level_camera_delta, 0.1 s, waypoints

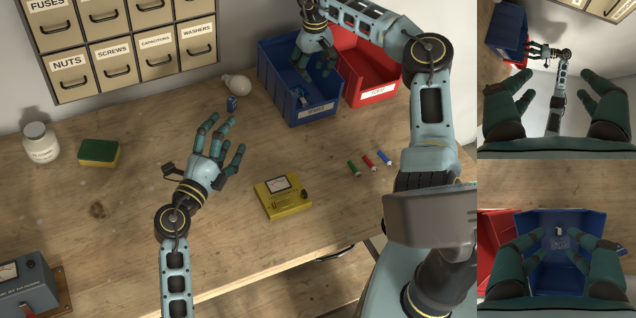R 195 910 995, 9 99 -5, -93 6 -37, 31, tips 19 -23 131, 19 23 131, -19 23 131, -19 -24 131. L -17 797 684, 45 -13 88, -25 -97 -1, 69, tips 19 43 131, 19 -43 131, -19 -43 131, -19 43 131. Camera 1060, 0 79 62, 100 -1 0

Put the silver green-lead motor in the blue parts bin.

R500472500500500499499t500499500i500500500m500500500r500500500 L501501501501500498499t500500499i500500500m500500500r500500500
